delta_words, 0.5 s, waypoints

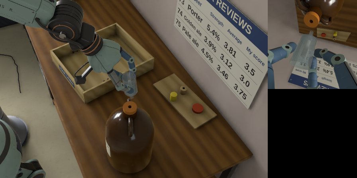R -5 654 597, 57 82 6, -9 -2 100, 27, tips 0 -44 147, 10 5 148, -8 6 147. Base. Camera 1042, 1 76 65, 100 -2 0

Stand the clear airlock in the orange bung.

R left 10 down 6 near 14 cw 1 close 15t500506499i499497499m502495498
